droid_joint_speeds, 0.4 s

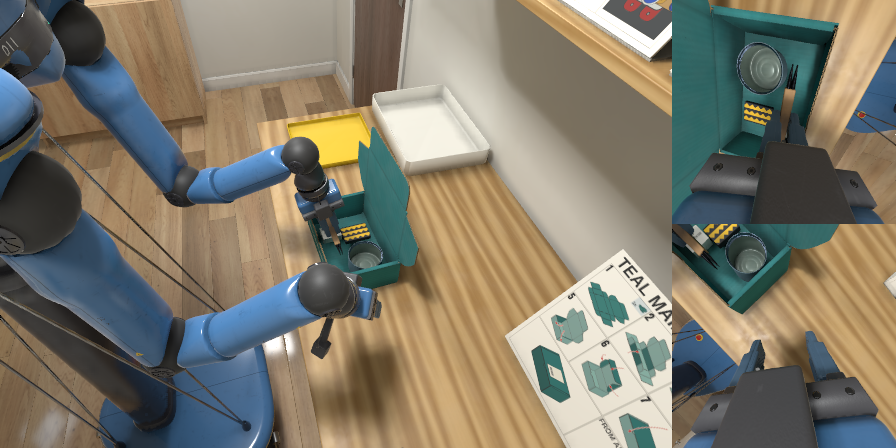R joints 14 2 125 23 -108 -60, 477 -231 145, 37 29 -88, 81 -57 15, 60. L joints -28 12 109 -2 -107 -63, 488 7 111, 24 -9 -97, -97 0 -24, 13. Torso joints 677. Base. Camera 323 -628 867, 18 64 -75, 96 -28 -2

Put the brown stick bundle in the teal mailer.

[0.00, 0.00, 0.00, 0.00, 0.00, 0.00, 0.36, -0.13, 0.10, -0.14, -0.01, 0.01, 0.13, 0.92, 0.000, 0.000, 0.000, 0.000]
